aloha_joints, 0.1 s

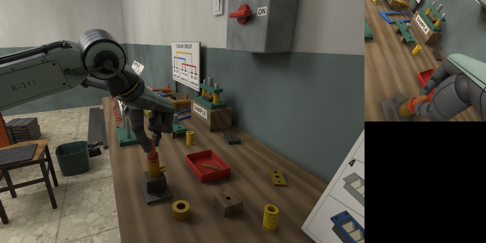R joints -23 2 101 19 -70 -31, 502 262 147, 1 1 -100, 62 79 1, 5, tips 20 38 149, 22 71 150, 8 54 76, -13 51 67. Torso joints 827. Camera 562 -252 396, 4 93 -35, 100 -5 -3
[-0.395, 0.029, 1.767, 0.327, -1.222, -0.533, 0.05, 0.020, 0.038, 0.149, 0.022, 0.071, 0.150, 0.008, 0.054, 0.076, -0.013, 0.051, 0.067, 0.827]

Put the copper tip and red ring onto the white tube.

[-0.395, 0.028, 1.753, 0.329, -1.206, -0.539, 0.00, 0.023, 0.052, 0.145, 0.023, 0.058, 0.146, 0.008, 0.054, 0.076, -0.013, 0.051, 0.067, 0.827]
